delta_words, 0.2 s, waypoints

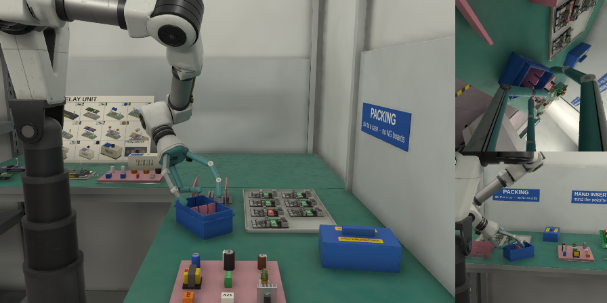R -73 310 891, 45 65 -62, 37 -76 -53, 81, tips 0 33 176, 47 27 200, -46 26 200. Camera 1162, 0 20 98, 100 0 0

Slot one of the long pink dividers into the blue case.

R up 22 open 1t500500500i500500500m500500500
